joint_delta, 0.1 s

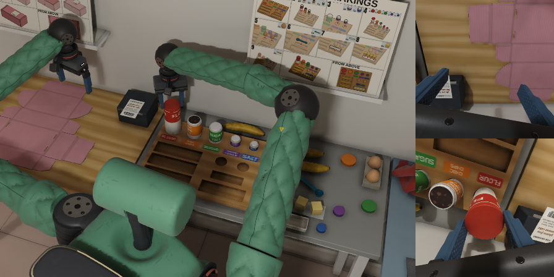R joints 119 -6 -105 84 121 -77 39, 648 339 154, 0 0 -100, -69 73 0, 58. L joints 83 94 -53 118 105 -116 27, 481 618 242, 0 0 -100, 0 100 0, 110. Torso joints 460. Camera -393 -442 1359, 58 35 -73, 52 -85 1

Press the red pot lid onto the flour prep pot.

R500501501501501499500490 L500500500501500500501500
